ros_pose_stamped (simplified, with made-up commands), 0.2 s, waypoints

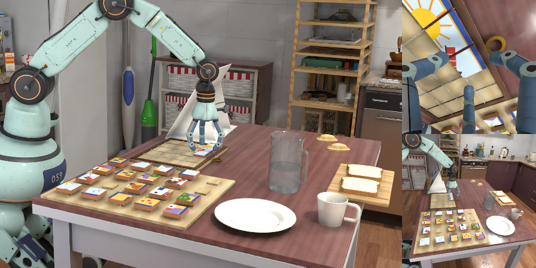R 498 142 52, 0 0 -100, 35 -94 0, 66, tips 0 -41 147, 36 20 146, -35 20 147. Base. Camera 852 -1445 527, -22 94 -26, 97 23 4
pose: {position: {x: 0.4983, y: 0.1422, z: 0.0522}, orientation: {x: 0.984, y: 0.178, z: -0.002, w: 0.001}}
gripper: {position: 0.0658}
thumb: {thumb_x: 0.0000, thumb_y: -0.0409, thumb_z: 0.1466}
index: {index_x: 0.0358, index_y: 0.0203, index_z: 0.1462}
middle: {middle_x: -0.0353, middle_y: 0.0203, middle_z: 0.1466}
base: {forward: 0.0000, left: 0.0000, turn_left: 0.000}

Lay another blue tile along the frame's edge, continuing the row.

pose: {position: {x: 0.4899, y: 0.1317, z: 0.0522}, orientation: {x: 0.980, y: 0.200, z: -0.002, w: 0.001}}
gripper: {position: 0.0661}
thumb: {thumb_x: 0.0000, thumb_y: -0.0407, thumb_z: 0.1466}
index: {index_x: 0.0359, index_y: 0.0202, index_z: 0.1462}
middle: {middle_x: -0.0354, middle_y: 0.0203, middle_z: 0.1466}
